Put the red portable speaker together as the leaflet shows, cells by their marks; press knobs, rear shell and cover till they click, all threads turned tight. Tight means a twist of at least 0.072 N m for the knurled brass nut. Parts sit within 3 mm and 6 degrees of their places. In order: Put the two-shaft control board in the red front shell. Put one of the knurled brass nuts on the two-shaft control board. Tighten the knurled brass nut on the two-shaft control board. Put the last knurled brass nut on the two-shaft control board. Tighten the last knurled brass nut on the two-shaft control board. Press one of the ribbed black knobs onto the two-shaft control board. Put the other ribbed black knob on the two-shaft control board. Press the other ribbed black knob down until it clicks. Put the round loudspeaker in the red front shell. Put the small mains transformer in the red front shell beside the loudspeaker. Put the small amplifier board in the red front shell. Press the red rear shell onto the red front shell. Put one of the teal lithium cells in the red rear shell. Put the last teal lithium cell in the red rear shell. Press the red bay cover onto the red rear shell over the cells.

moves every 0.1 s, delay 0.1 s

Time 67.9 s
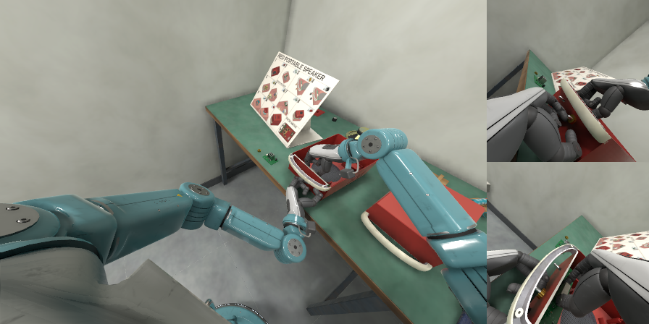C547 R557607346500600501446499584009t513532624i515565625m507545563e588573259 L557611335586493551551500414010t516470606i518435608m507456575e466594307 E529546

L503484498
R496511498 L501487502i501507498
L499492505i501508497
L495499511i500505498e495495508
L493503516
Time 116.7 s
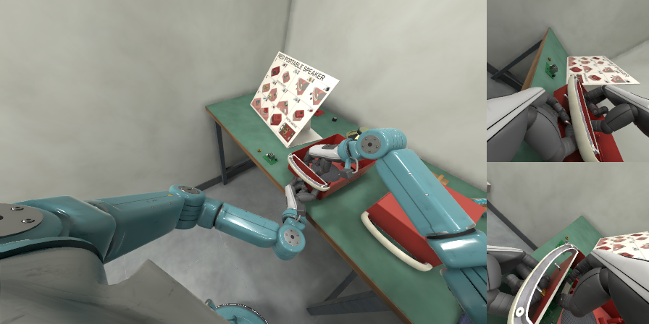C547 R557607346500600501446499584009t514532623i515566625m507545563e588573259 L556609336586489549544468416001t519463606i518439608m506455563e460596308 E529546

L500500502504499502500
L500500502504500502500
L500500502503500502500
hold
L500500502502499501500
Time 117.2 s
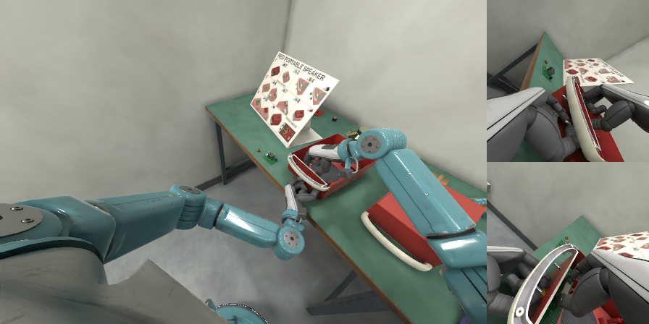C547 R557607346500600501446499584009t514532623i515566625m507545563e588573259 L556609337586489549545475415001t519463606i518439608m506455563e461596307 E529546

hold
L500500502501500501500
L500500502501500501500
L500500502502500501500
hold
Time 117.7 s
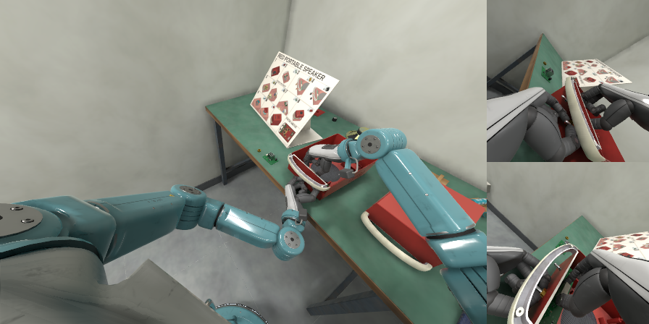C547 R557607346500600501446499584009t514532623i515566625m507545563e588573259 L556609337586489549546477414001t519463606i518439608m506455563e461596307 E529546

L500500502501500501500
L500500502501499501500
hold
L500500502501500501500
L500500502502500501500
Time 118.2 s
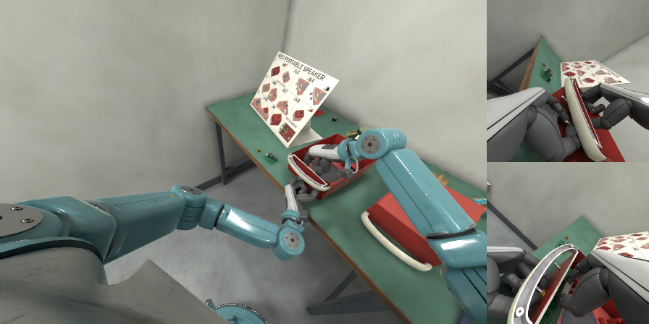C547 R557607346500600501446499584009t514532623i515566625m507545563e588573259 L556609337586489550547480414001t519463606i518439608m506455563e461596307 E529546

hold
R499512498
L500500502501500501500
L500500502502499501500
L500500502502499501500
